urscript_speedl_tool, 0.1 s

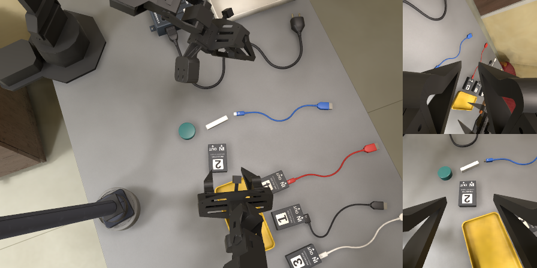R 55 820 122, -11 71 70, 99 6 10, 66. L 91 706 351, 71 68 -18, 57 -70 -42, 24. Camera 920, 0 97 25, 100 0 0

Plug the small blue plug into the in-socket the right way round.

speedl(in_tool([-0.009, -0.012, 0.072, -0.07, -0.16, -0.04]), a=5) # right
rq_move(0) # right
speedl(in_tool([-0.025, -0.019, 0.044, 0.30, -0.03, -0.68]), a=5) # left
rq_move(164) # left
